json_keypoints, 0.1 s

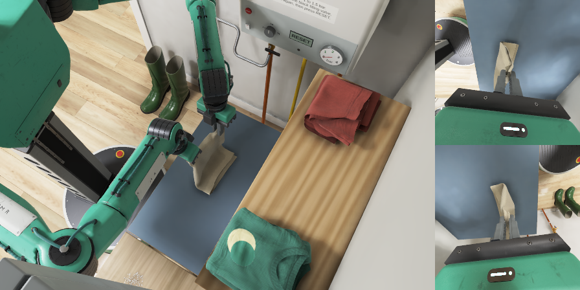R 519 69 1090, 14 15 -98, -97 20 -11, 8. L 563 183 1090, 6 -18 -98, 97 -21 10, 10. Base. Camera 816 -273 2142, -20 35 -91, 92 38 -6
{"right": {"points": [502.1, 51.4, 1207.1, 533.1, 66.4, 1091.2, 505.8, 72.0, 1088.1]}, "left": {"points": [555.0, 204.5, 1207.3, 577.1, 179.5, 1091.1, 548.3, 185.7, 1088.0]}, "base": [0.0, 0.0, 0.000]}

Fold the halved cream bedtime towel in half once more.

{"right": {"points": [507.0, 48.1, 1187.4, 530.6, 64.9, 1070.3, 506.2, 70.0, 1068.7]}, "left": {"points": [551.8, 204.5, 1187.1, 565.6, 181.6, 1069.4, 540.3, 187.0, 1068.2]}, "base": [0.2, -0.1, 0.000]}
